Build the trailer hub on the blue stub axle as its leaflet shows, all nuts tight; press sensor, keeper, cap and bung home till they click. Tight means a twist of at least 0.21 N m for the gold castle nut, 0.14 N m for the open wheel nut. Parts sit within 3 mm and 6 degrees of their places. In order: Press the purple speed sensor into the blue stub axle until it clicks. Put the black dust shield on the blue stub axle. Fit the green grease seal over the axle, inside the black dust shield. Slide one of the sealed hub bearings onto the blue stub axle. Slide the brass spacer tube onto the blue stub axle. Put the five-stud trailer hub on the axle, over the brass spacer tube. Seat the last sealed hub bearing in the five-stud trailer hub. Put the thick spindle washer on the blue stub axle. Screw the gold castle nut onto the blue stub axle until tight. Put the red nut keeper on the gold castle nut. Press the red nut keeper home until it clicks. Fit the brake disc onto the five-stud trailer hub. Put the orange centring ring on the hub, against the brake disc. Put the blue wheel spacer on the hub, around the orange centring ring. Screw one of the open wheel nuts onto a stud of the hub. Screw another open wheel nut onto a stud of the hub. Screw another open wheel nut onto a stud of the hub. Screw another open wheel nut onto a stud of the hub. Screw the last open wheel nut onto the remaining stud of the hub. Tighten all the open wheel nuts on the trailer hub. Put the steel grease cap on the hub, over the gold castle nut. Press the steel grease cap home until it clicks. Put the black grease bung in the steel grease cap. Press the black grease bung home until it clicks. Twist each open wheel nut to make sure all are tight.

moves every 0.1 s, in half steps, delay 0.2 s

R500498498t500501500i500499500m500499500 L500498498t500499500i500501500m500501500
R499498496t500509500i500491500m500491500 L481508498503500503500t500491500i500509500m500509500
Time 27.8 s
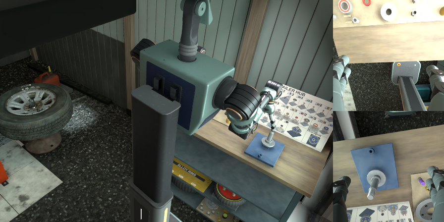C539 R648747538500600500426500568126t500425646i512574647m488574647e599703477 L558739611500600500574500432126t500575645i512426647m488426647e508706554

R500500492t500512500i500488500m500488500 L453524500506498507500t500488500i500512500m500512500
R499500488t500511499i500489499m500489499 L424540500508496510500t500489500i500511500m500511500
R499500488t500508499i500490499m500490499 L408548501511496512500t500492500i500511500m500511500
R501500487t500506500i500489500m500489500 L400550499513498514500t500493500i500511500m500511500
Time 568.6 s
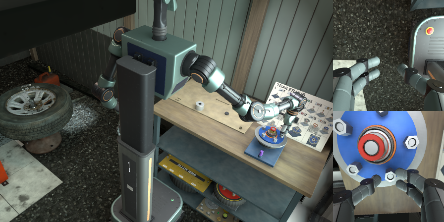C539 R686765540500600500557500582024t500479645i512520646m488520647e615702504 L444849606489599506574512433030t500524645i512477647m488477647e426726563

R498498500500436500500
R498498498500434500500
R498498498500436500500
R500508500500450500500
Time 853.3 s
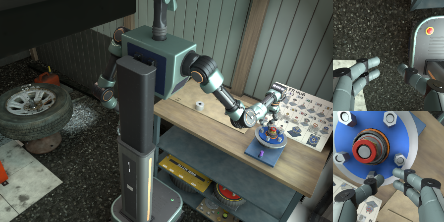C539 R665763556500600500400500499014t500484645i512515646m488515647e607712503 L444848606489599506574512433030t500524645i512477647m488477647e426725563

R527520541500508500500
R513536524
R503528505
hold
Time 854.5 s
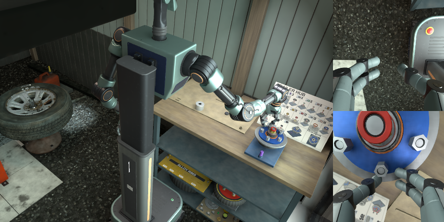C539 R672769563500600500400500504022t500480645i512519647m488519647e608711514 L444848606489599506574512433030t500524645i512477647m488477647e426725563

R497498497
hold
hold
hold
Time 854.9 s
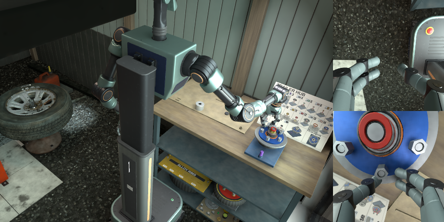C539 R672769562500600500400500504022t500480645i512519647m488519647e608711513 L444848606489599506574512433030t500524645i512477647m488477647e426725563

hold
hold
hold
R496498499
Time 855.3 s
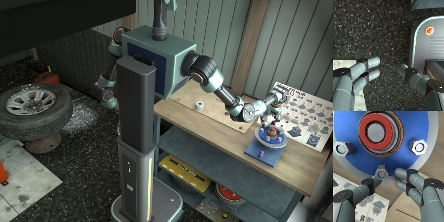C539 R672769562500600500400500504022t500480645i512519647m488519647e608711513 L444848606489599506574512433030t500524645i512477647m488477647e426725563

R495498497
R495498495
R497498495
hold
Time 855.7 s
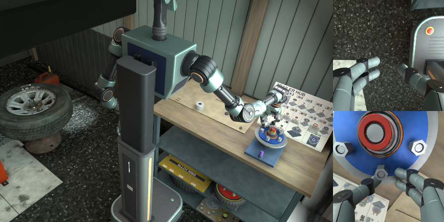C539 R671769561500600500400500504022t500479646i512519647m488519647e608712513 L444848606489599506574512433030t500524645i512477647m488477647e426725563

hold
hold
hold
hold
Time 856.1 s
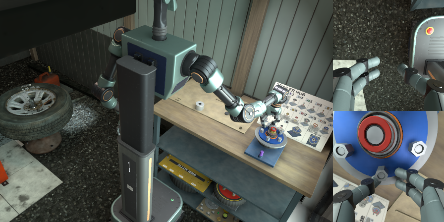C539 R671769561500600500400500504022t500479646i512519647m488519647e608712512 L444848606489599506574512433030t500524645i512477647m488477647e426725563

R498464498t500492500i500509500m500508500
R494430501t500481500i500517500m500517500
R483414514500498500500t500473499i500524500m500524500
R466428532500496502500t500482500
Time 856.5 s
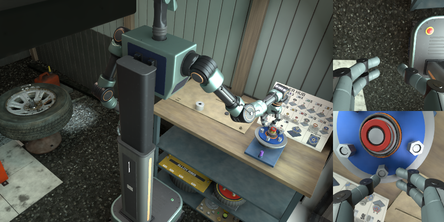C539 R671765561500600500400500504031t500475646i512523647m488523647e608711512 L444848606489599506574512433030t500524645i512477647m488477647e426725563

R446472555500492500500
R429518571500490500500t500499500
R422542576500490500500
R422542576500490500500
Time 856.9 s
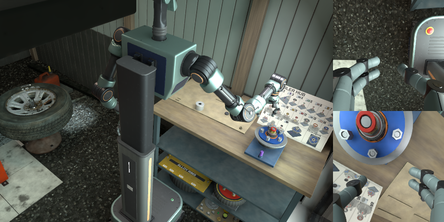C539 R663755569500600500400500500072t500454646i512543647m488543647e608711514 L444848606489599506574512433030t500524645i512477647m488477647e426725563

R422542576500490500500
R424542576500490500500
R422542576500490500500
R422542576500490500500
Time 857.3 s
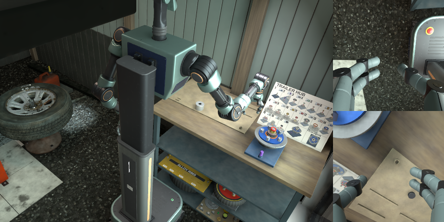C539 R648764586500600500400500493072t500455646i512544647m488544647e597720526 L444848606489599506574512433030t500524645i512477647m488477647e426725563

R422542576500490500500
R422542576500490500500
R422542576502490500500
R426542573502490500500
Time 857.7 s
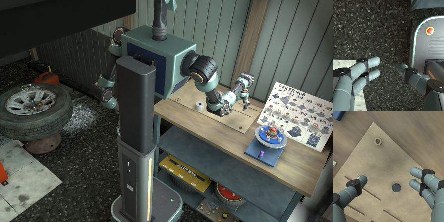C539 R632774602500600500401500485072t500455646i512544647m488544647e584723539 L444848606489599506574512433030t500524645i512477647m488477647e426725563

R438536563500490500500
R451526549500492500500
R471514529
hold
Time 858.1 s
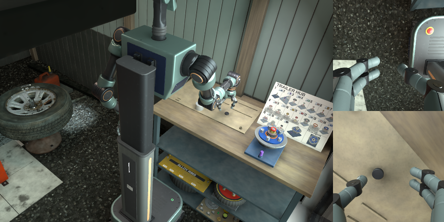C539 R618782617500600500402500478072t500455646i512544647m488544647e573722551 L444849606490599506574512433030t500524645i512477647m488477647e426725563

R499498496
hold
B500501500
B498508500
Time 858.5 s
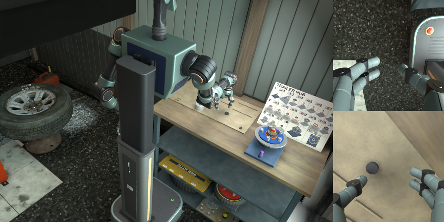C539 R615783619500600500403500477072t500455646i512544647m488544647e571721554 L444849606490599506574512433030t500524645i512477647m488477647e426725563

B494521500
B490537500
B488549500
B486556500
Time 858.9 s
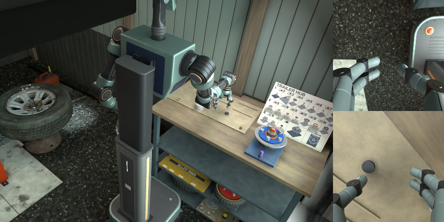C539 R612784621499600500403499477072t500455646i512544647m488544647e567721555 L440848608489599506574513434030t500524645i512477647m488477647e422725565

B486557500
B486554500
B488546500
B491533500
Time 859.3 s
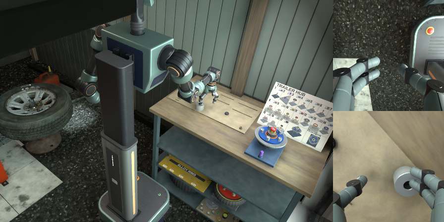C539 R587783631500600500403500477072t500455646i512544647m488544647e546721564 L416849618490599506574512433030t500524645i512477647m488477647e401725574

R507500494 B496518501
hold
hold
hold
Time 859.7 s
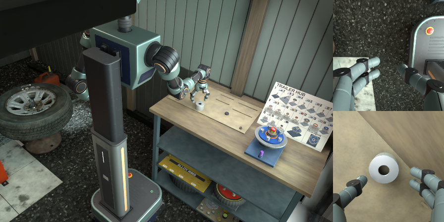C539 R575783636500600500403500477072t500455646i512544647m488544647e532721570 L404849623490599506574511434030t500524645i512477647m488477647e387725580

hold
hold
hold
hold
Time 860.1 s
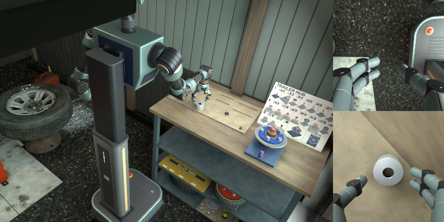C539 R577784636499600500403500477072t500455646i512544647m488544647e533721570 L406848622489599506574512434030t500524645i512477647m488477647e387725579

hold
hold
R505500495500512500500
R507498494500524500500
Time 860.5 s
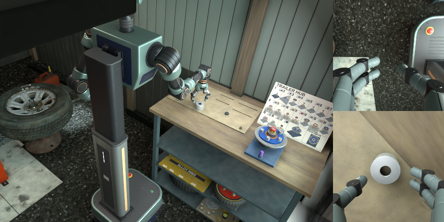C539 R576783636500600500403500477072t500455646i512544647m488544647e532721570 L405849622490599506574512434030t500524645i512477647m488477647e387725580

R507498494500530500500
R505498495500526500500
R503498495500516500500
hold
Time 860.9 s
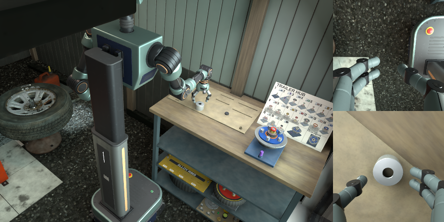C539 R578784635500600500400500493072t500455646i512544647m488544647e533721570 L405849622490599506574512434030t500524645i512477647m488477647e387725580

hold
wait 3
R501500496
hold
hold
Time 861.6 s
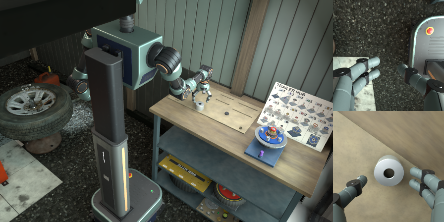C539 R578783635500600500400500497072t500455646i512544647m488544647e534721570 L405849622490599506574512434030t500524645i512477647m488477647e387725580

hold
R498516498
R498532500
R500538500502500500500
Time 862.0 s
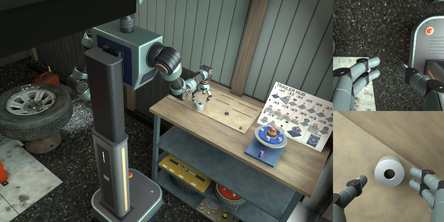C539 R578784635500600500400500497072t500455646i512544647m488544647e534721569 L405849622490599506574512434030t500524645i512477647m488477647e387725580

R500532500
R500518498
R500504498
hold
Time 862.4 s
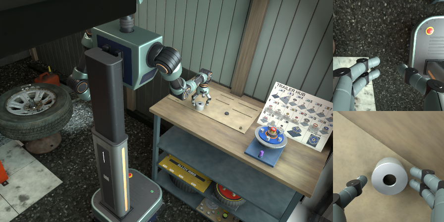C539 R578791635500600500400500497072t500455646i512544647m488544647e534721570 L405849622490599506574512434030t500524645i512477647m488477647e387725580

hold
Rt500508500i500492500m500492500
Rt500512500i500488500m500488500
Rt500512500i500488500m500488500
Rt500512500i500488500m500488500
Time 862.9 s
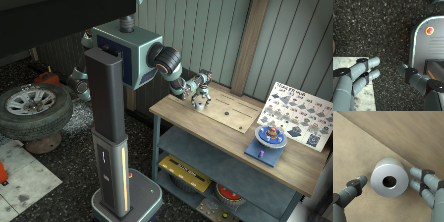C539 R578792635500600501400500497070t500456646i512543647m488543647e534721570 L405849622490599506574512434030t500524645i512477647m488477647e387725580

Rt500503499i500498499m500498499
Rt500510498i500494499m500494499
Rt500517495i500490497m500489497
Rt500517496i500488498m500488497
Rt500518496i500486498m500486497
hold
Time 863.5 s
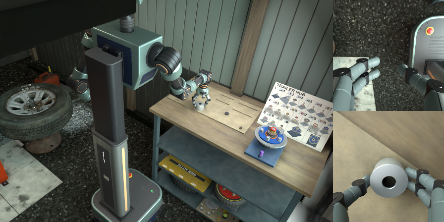C539 R578792635500600500400500497054t500465645i512535646m488535647e534721570 L405849622490599506574512434030t500524645i512477647m488477647e387725580

hold
R514480479500502500500
R531462456500504500500
R551454432502508500500
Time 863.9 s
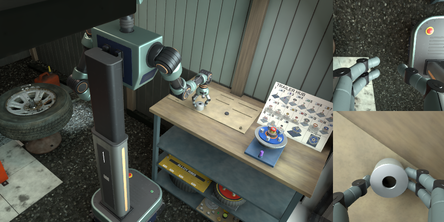C539 R578792635500600500400500497053t500465645i512535647m488535647e534721570 L405849622490599506574512434030t500524645i512477647m488477647e387725580

R560458417500510500500
R565460412500512500500
R567460412500512500500
R567462412500512500500
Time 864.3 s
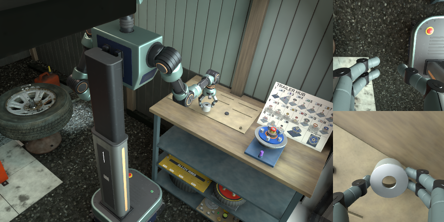C539 R589783620500600501400500504053t500465645i512535647m488535647e539725559 L405848622490599506574512434030t500524645i512477647m488477647e387725580

R567462412500510500500
R565462412500510500500
R564460410498512500500
R566460410498512500500
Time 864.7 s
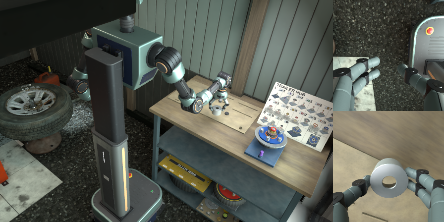C539 R603775602500600501401500511053t500465645i512535647m488535647e550725544 L405848622489599506574512434030t500524645i512477647m488477647e387725580

R566460410500512500500
R565460412500510500500
R565460414500510500500
R563460413500512500500
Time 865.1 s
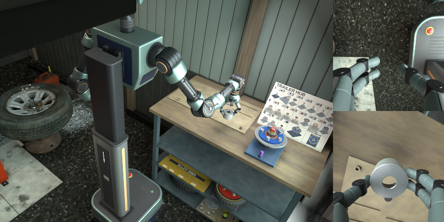C539 R617767583500600501402500520053t500465645i512535647m488535647e561719528 L405848622489599506574512434030t500524645i512477647m488477647e387725580

R563460413500512500500
R565460412500510500500
R565460412500510498500
R565460412500512498500
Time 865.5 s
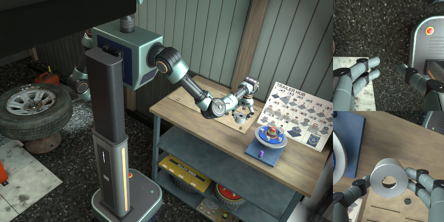C539 R631759565500600501404500528053t500465645i512535647m488535647e571708513 L405848622489599506574512434030t500524645i512477647m488477647e387725580

R563460413498512500500
R553464425498510500500
R541472442500508498500
R522482469
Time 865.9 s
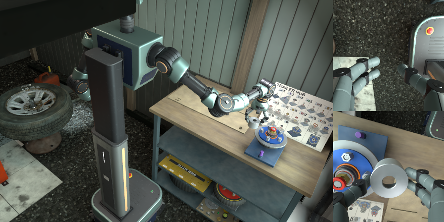C539 R645752546500600500407500536053t500465645i512535647m488535647e577696505 L405848622489599506574512434030t500524645i512477647m488477647e387725580

R504492489
R496496501
hold
B501499500
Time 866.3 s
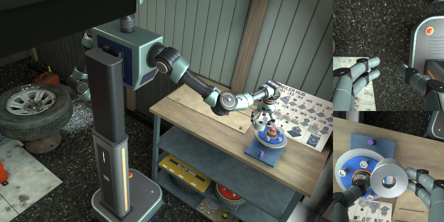C539 R650749540500600500408500538053t500465645i512535647m488535647e579691503 L405848622489599506574512434030t500524645i512477647m488477647e387725580

B507493500
B517483500
B528472499
B534466499
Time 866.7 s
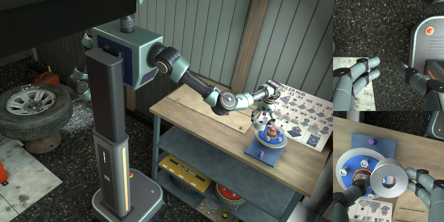C539 R651748541501600500408501538053t500465645i512535647m488535647e580692503 L407849622490599506574512434030t500524645i512477647m488477647e388725580

B534467499
R506504501500500502500 B527474500
B515485500
hold
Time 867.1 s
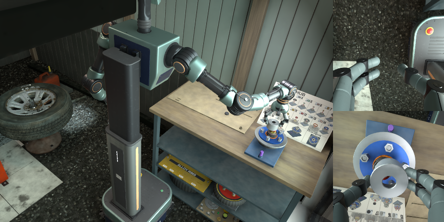C539 R672751543500600500408500538053t500465645i512535647m488535647e598692505 L428848625489599506574512433030t500524645i512477647m488477647e406726582

hold
hold
hold
hold
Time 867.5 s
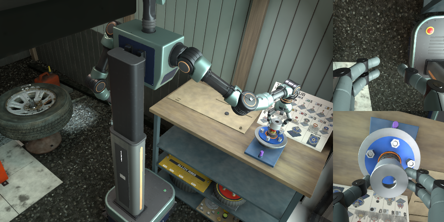C539 R673748543501600500408500538053t500465645i512535647m488535647e603691504 L429849625490599506574512433030t500524645i512477647m488477647e411725583

hold
hold
hold
hold
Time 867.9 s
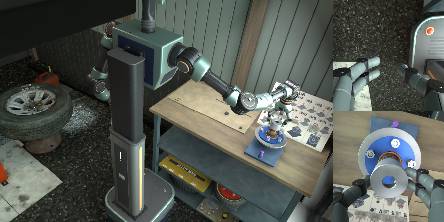C539 R674750544500600500408500538053t500465645i512535647m488535647e603692506 L430848626489599506574512433030t500524645i512477647m488477647e411726583

hold
R494506501500506500500 L500500500
R492514502500510500500
R492510502
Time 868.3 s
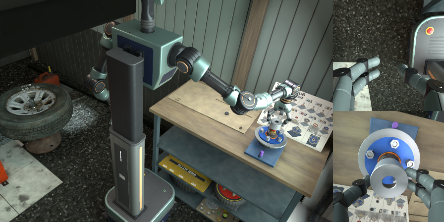C539 R673749543500600500408500539053t500465645i512535647m488535647e603691506 L429848626490599506574512433030t500524645i512477647m488477647e411725583

hold
hold
hold
hold
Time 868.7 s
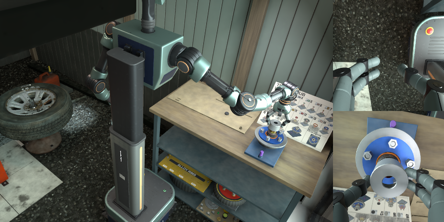C539 R673751544500600500409500542053t500465645i512535647m488535647e603692505 L430848626489599506574512433030t500524645i512477647m488477647e412726583

R502514498498502502500
R504532499497502505500
R500538502
R498532502
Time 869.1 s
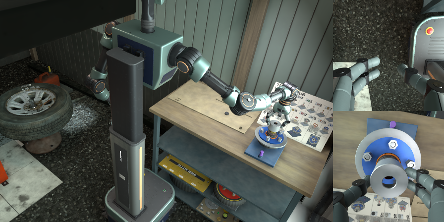C539 R673754544499600500410499543053t500465645i512535647m488535647e603693506 L430848626489599506574512433030t500524645i512477647m488477647e412726583

R496524499
R496514499
R496506499
Ri500486497m500486498
